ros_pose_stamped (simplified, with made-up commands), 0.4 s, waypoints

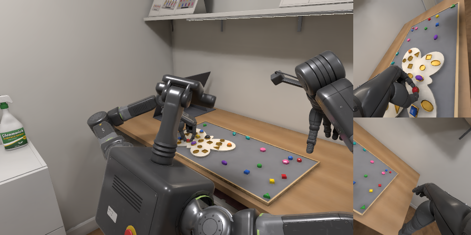R 436 -275 245, 0 0 -100, 100 0 0, 96, tips 15 -12 123, 21 106 124, 4 106 125, -13 107 122, -28 104 102. L 492 309 34, 1 1 -100, -71 71 0, 6, tips 16 -31 124, 16 -59 125, 6 -44 65, -11 -42 58, -22 -41 53. Base. Camera -215 -515 561, 58 73 -36, 77 -63 -6
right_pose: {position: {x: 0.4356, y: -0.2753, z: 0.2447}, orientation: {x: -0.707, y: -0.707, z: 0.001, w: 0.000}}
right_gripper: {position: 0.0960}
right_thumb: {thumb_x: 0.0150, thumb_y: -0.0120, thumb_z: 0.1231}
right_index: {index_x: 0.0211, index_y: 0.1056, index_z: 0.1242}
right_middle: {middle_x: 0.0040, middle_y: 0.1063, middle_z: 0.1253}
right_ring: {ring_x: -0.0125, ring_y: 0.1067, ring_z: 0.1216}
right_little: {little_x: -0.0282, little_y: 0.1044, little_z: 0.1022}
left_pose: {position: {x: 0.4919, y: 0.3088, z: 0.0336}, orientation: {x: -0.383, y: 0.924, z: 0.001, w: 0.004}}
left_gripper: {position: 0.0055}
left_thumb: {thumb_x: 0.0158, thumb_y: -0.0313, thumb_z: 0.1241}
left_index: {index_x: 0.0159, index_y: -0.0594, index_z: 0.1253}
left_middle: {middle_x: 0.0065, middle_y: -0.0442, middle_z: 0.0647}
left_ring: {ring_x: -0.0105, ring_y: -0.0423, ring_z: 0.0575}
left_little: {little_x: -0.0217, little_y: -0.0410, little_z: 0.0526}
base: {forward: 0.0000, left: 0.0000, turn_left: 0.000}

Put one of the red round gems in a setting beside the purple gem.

right_pose: {position: {x: 0.4354, y: -0.2751, z: 0.2450}, orientation: {x: -0.707, y: -0.707, z: 0.001, w: 0.001}}
left_pose: {position: {x: 0.4917, y: 0.3090, z: 0.0384}, orientation: {x: -0.383, y: 0.924, z: 0.002, w: 0.003}}
left_gripper: {position: 0.0091}
left_thumb: {thumb_x: 0.0159, thumb_y: -0.0284, thumb_z: 0.1242}
left_index: {index_x: 0.0157, index_y: -0.0619, index_z: 0.1254}
left_middle: {middle_x: 0.0064, middle_y: -0.0442, middle_z: 0.0646}
left_ring: {ring_x: -0.0107, ring_y: -0.0425, ring_z: 0.0572}
left_little: {little_x: -0.0213, little_y: -0.0408, little_z: 0.0524}
